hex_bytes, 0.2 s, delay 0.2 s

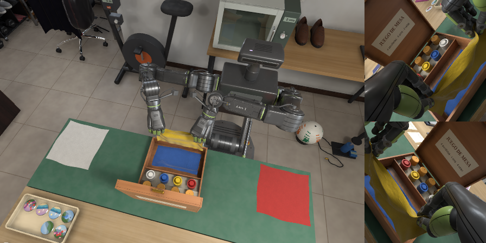R -89 911 525, 0 100 -1, 20 0 -98, 0, tips 15 37 124, 21 49 125, 3 45 124, -13 47 122, -27 49 110. L 78 907 493, -1 100 0, 57 0 82, 0, tips 15 -33 124, 21 -47 125, 2 -46 125, -13 -47 122, -28 -49 110. Base. Camera 1864, 1 84 54, 100 -1 0

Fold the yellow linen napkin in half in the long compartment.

81F7BB81681280A800FFF800800800800800800800800800800800800800800800818852813800800800FEB800800800800800800800800800800800800800800800800800800
